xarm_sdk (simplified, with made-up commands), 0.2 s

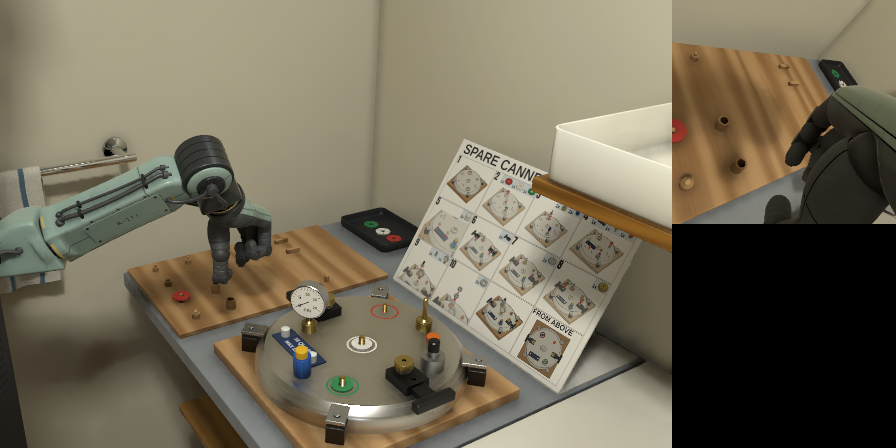R 303 -291 105, -1 0 -100, 98 -19 -1, 20, tips 22 29 129, 23 83 131, 8 52 89, -13 49 79. Base. Camera -766 -605 696, 90 13 -41, 15 -99 3
arm.set_servo_cartesian([303.3, -291.1, 105.1, -179.5, 0.2, 79.2])
arm.set_gripper_position(144)
arm.move_thumb(22.1, 29.2, 129.0)
arm.move_index(22.6, 83.2, 131.1)
arm.move_middle(8.2, 52.4, 89.2)
arm.move_ring(-13.4, 48.9, 79.1)
base.move(0.0, 0.0, 0.0)

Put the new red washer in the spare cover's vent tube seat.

arm.set_servo_cartesian([322.6, -248.1, 77.0, -179.9, -0.2, 86.2])
arm.set_gripper_position(146)
arm.move_thumb(22.2, 28.7, 129.0)
arm.move_middle(8.2, 52.5, 89.3)
arm.move_ring(-13.3, 48.9, 78.5)
base.move(-0.3, 0.0, 0.0)
